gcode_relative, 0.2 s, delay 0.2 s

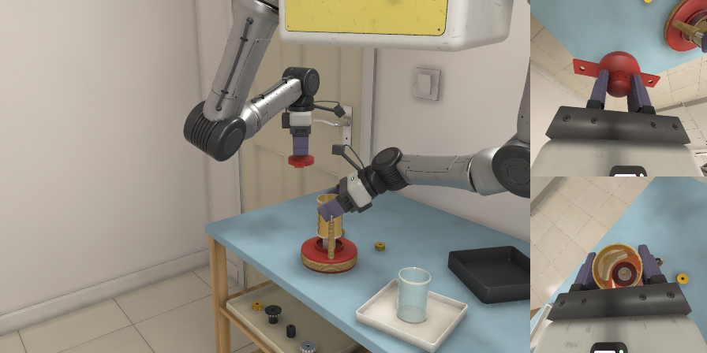R 167 235 138, -48 68 -55, 82 57 0, 57. L 276 401 224, 0 0 -100, -79 -62 0, 32. Base. Camera -713 -417 598, 68 65 -33, 69 -73 -3

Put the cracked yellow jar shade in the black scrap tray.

T1 G91 G1 X7.3 Y-15.7 Z36.8 A-0.1 B-0.2 C-3.1 S53.4
T2 G91 G1 X0.0 Y0.0 Z0.0 A0.0 B0.0 C0.0 S24.3
